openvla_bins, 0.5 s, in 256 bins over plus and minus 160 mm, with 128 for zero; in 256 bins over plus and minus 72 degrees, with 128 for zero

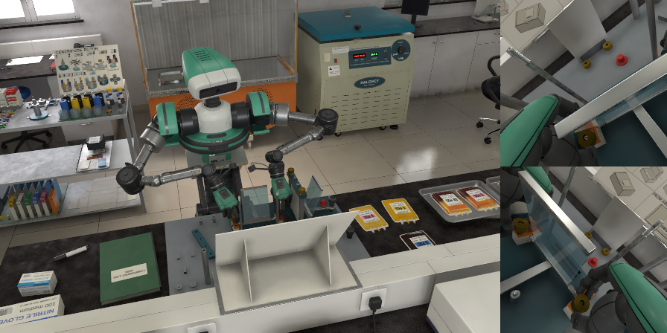R -67 204 1780, 13 80 58, 58 41 -70, 25, tips 15 27 124, 24 67 125, 6 67 124, -9 40 63, -21 39 57. L 114 177 1808, 1 80 60, -27 -57 77, 25, tips 15 -27 124, 24 -66 125, 6 -67 125, -10 -40 63, -21 -39 57. Base. Camera 1187, -4 -85 -52

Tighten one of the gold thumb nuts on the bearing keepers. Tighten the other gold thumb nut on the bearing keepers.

128 128 128 128 120 123 17 129 138 126 127 124 127 128 124 127 128 128 128 128 128 128 128 128 128 128 120 123 17 128 118 126 127 132 127 128 132 127 128 128 128 128 128 127 128 128 128
